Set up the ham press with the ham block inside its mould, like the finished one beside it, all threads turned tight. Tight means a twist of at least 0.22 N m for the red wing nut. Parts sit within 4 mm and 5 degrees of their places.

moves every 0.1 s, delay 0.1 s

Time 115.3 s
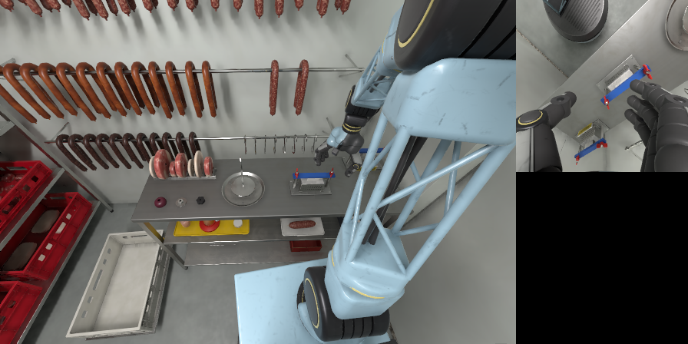C550 R576650386500600501427500568091t500442676i530556678m500556678r470556678e545509301

hold
hold
hold
hold
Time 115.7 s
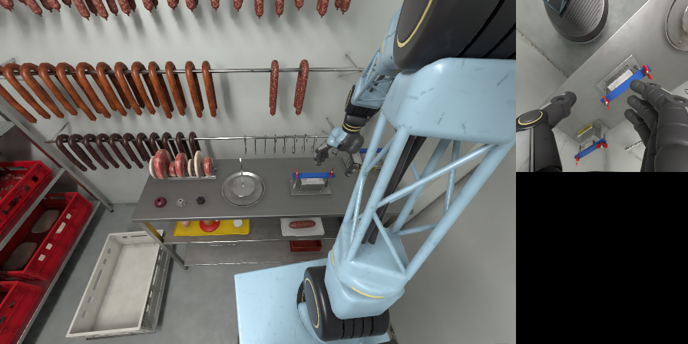C550 R576650386500600500427500568091t500442676i530556678m500556678r470556678e545509301

hold
hold
hold
hold
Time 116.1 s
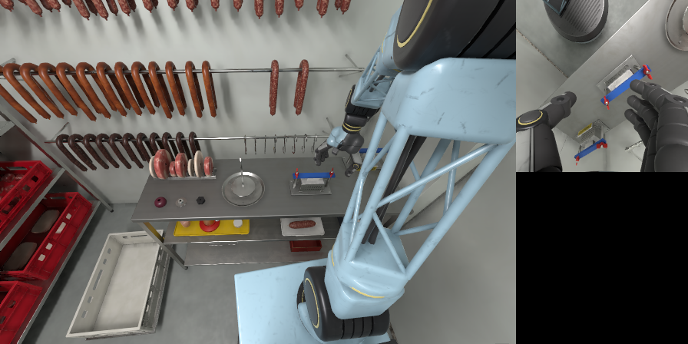C550 R576650386500600500427500568091t500442676i530556678m500556678r470556678e545509301

hold
hold
hold
hold
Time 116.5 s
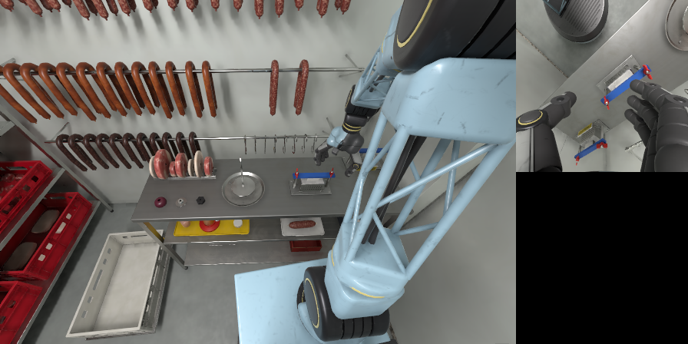C550 R576650386500600500427500568091t500442676i530556678m500556678r470556678e545509301

done
